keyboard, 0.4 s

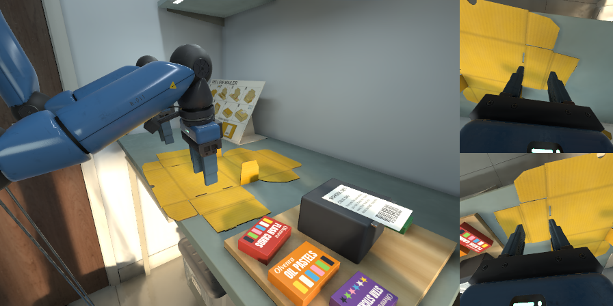R -55 211 454, 6 99 14, -52 -9 85, 49. L -212 210 722, 16 99 -1, -49 8 87, 49. Base. Camera 298, 0 34 94, 100 -1 0

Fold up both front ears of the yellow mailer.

R> a37 f47 s34 k3 j3 L> a47 f47 s17 k1 j4
